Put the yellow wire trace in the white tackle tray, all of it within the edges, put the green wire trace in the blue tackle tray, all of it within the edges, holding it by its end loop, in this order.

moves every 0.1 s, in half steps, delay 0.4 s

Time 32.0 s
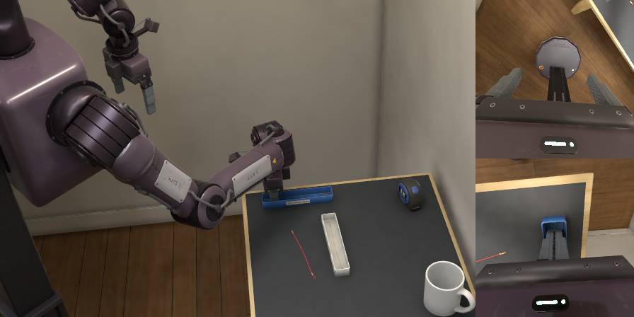C541 R493833583500600500494500600001e456757509 L420744581500600500568500427110e366641623

hold
hold
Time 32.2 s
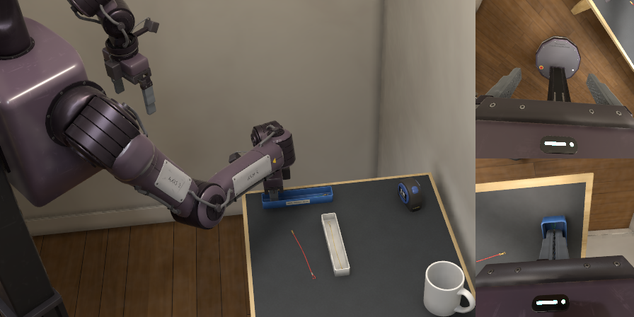C541 R493833583500600500494500600001e456757509 L419744581500600500568500427110e366641623

hold
R498496498
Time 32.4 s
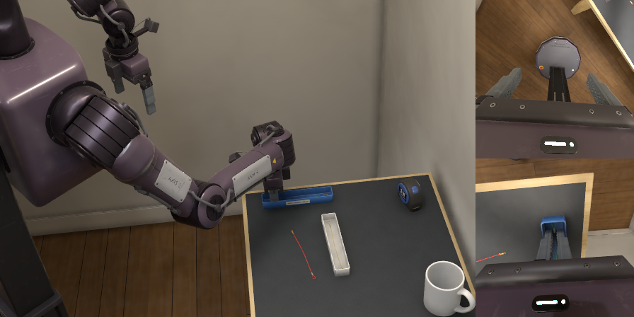C541 R493833583500600500494500600007e456757509 L420744581500600500568500427110e366641623

R498492498
R498484500
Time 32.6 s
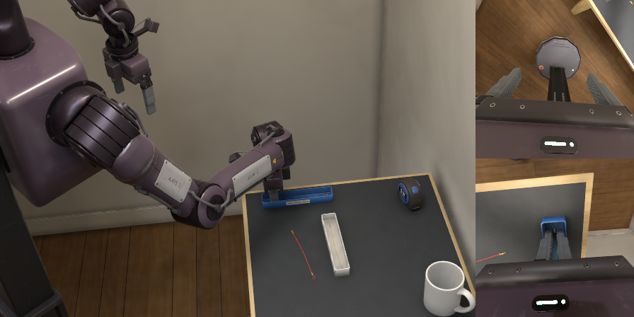C541 R493833583500600500494500600007e456757509 L420744581500600500568500427110e366641623

R498472500
R496452498
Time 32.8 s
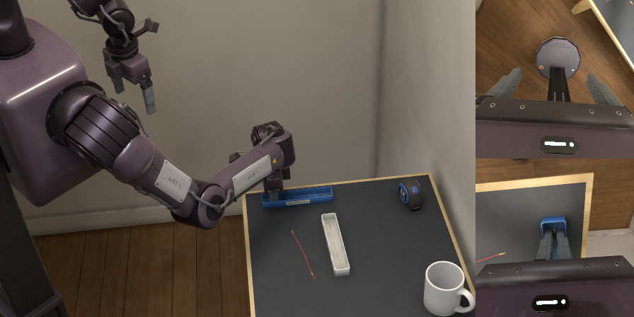C541 R493833583500600500494500600007e456757509 L419744581500600500568500427110e366641623

R496440496
R498458496e496496518
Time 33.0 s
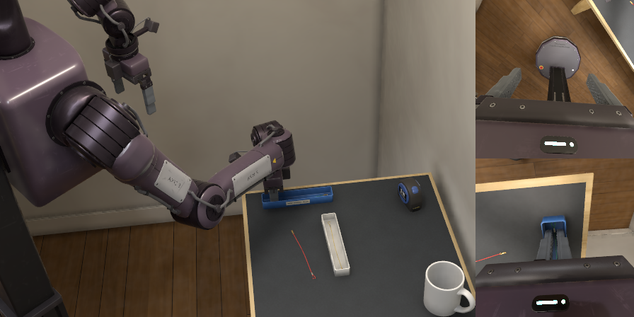C541 R493832583500600500494500600007e456757509 L420744581500600500568500427110e366641623

R498484498e524486514
Re540480507
